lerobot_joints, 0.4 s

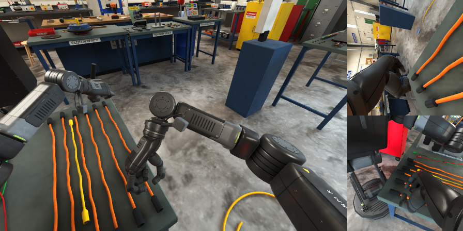R joints 83 7 -69 84 116 -96 -35, 347 63 44, -39 -23 -89, -56 83 3, 8, tips 18 31 106, 18 63 108, 7 44 74, -10 40 66, -22 39 59. L joints 82 39 -52 64 63 -57 -53, 748 338 57, 48 38 -79, -57 82 5, 8, tips 18 -31 107, 18 -64 108, 6 -43 74, -9 -40 66, -21 -39 59. Torso joints 173. Base. Head 0 30. Camera 176 2 442, 76 0 -65, 0 -100 0
{"right_j1.pos": 83.0, "right_j2.pos": 6.9, "right_j3.pos": -68.9, "right_j4.pos": 84.1, "right_j5.pos": 115.8, "right_j6.pos": -96.0, "right_j7.pos": -34.9, "right_grip.pos": 8, "right_thumb_x.pos": 17.5, "right_thumb_y.pos": 30.9, "right_thumb_z.pos": 106.3, "right_index_x.pos": 18.1, "right_index_y.pos": 63.0, "right_index_z.pos": 108.2, "right_middle_x.pos": 6.6, "right_middle_y.pos": 44.0, "right_middle_z.pos": 73.9, "right_ring_x.pos": -10.0, "right_ring_y.pos": 40.4, "right_ring_z.pos": 66.3, "right_little_x.pos": -21.5, "right_little_y.pos": 39.1, "right_little_z.pos": 59.2, "left_j1.pos": 81.9, "left_j2.pos": 39.2, "left_j3.pos": -51.7, "left_j4.pos": 63.7, "left_j5.pos": 63.3, "left_j6.pos": -57.5, "left_j7.pos": -52.8, "left_grip.pos": 8, "left_thumb_x.pos": 17.8, "left_thumb_y.pos": -30.9, "left_thumb_z.pos": 106.8, "left_index_x.pos": 18.0, "left_index_y.pos": -63.5, "left_index_z.pos": 108.0, "left_middle_x.pos": 6.0, "left_middle_y.pos": -43.4, "left_middle_z.pos": 74.2, "left_ring_x.pos": -9.5, "left_ring_y.pos": -40.3, "left_ring_z.pos": 66.1, "left_little_x.pos": -20.9, "left_little_y.pos": -38.8, "left_little_z.pos": 59.3, "t1.pos": 172.8, "forward.pos": 0.0, "left.pos": 0.0, "turn_left.pos": 0.0, "pan.pos": -0.1, "tilt.pos": 30.0}

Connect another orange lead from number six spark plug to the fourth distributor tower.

{"right_j1.pos": 81.3, "right_j2.pos": 7.6, "right_j3.pos": -69.3, "right_j4.pos": 85.2, "right_j5.pos": 115.0, "right_j6.pos": -95.2, "right_j7.pos": -35.5, "right_grip.pos": 8, "right_thumb_x.pos": 17.7, "right_thumb_y.pos": 30.4, "right_thumb_z.pos": 106.3, "right_index_x.pos": 18.2, "right_index_y.pos": 62.9, "right_index_z.pos": 108.1, "right_middle_x.pos": 6.6, "right_middle_y.pos": 43.7, "right_middle_z.pos": 73.6, "right_ring_x.pos": -10.0, "right_ring_y.pos": 40.1, "right_ring_z.pos": 66.1, "right_little_x.pos": -20.9, "right_little_y.pos": 39.9, "right_little_z.pos": 58.8, "left_j1.pos": 81.0, "left_j2.pos": 37.5, "left_j3.pos": -52.0, "left_j4.pos": 59.5, "left_j5.pos": 63.2, "left_j6.pos": -55.3, "left_j7.pos": -55.8, "left_grip.pos": 8, "left_thumb_x.pos": 17.7, "left_thumb_y.pos": -31.1, "left_thumb_z.pos": 106.8, "left_index_x.pos": 17.8, "left_index_y.pos": -63.3, "left_index_z.pos": 107.3, "left_middle_x.pos": 5.7, "left_middle_y.pos": -43.6, "left_middle_z.pos": 73.8, "left_ring_x.pos": -9.5, "left_ring_y.pos": -40.7, "left_ring_z.pos": 65.4, "left_little_x.pos": -20.7, "left_little_y.pos": -38.8, "left_little_z.pos": 59.3, "t1.pos": 173.0, "forward.pos": 0.0, "left.pos": 0.0, "turn_left.pos": 0.0, "pan.pos": -0.2, "tilt.pos": 30.1}
